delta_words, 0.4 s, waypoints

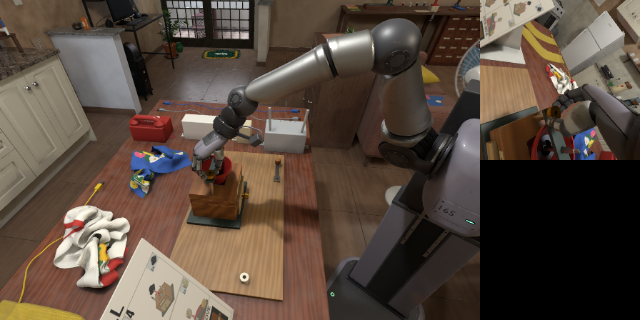R -82 441 471, 0 100 0, -93 0 -36, 17, tips 12 24 104, 20 55 105, 5 54 105, -8 34 49. Base. Camera 1501, -1 65 76, 100 1 0

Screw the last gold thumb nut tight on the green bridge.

R left 1 near 2 cw 54 close 15t505525490i498487495m500489495r500501498 B500500500
